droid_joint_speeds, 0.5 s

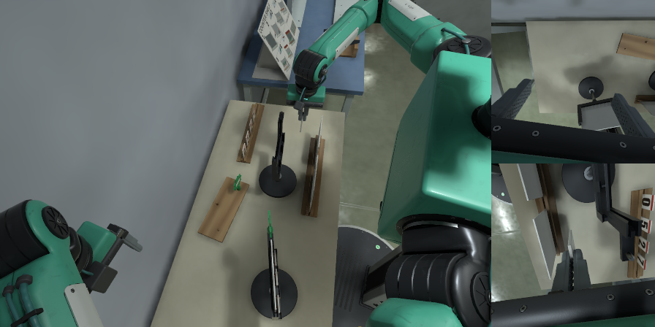R joints 74 60 -84 135 -102 90 -29, 404 -238 271, 1 -1 -100, 98 22 1, 3. L joints 119 65 -100 98 104 -105 34, 544 423 516, 0 0 -100, 0 -100 0, 110. Torso joints 780. Base. Camera 273 397 996, 27 -46 -84, -91 -40 -8

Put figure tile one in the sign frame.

[0.17, -0.75, 0.06, -0.17, 0.19, 0.20, 0.55, 1.00, 0.01, 0.00, 0.00, 0.01, 0.00, 0.00, 0.01, 0.00, -0.001, 0.000, 0.000, 0.000]
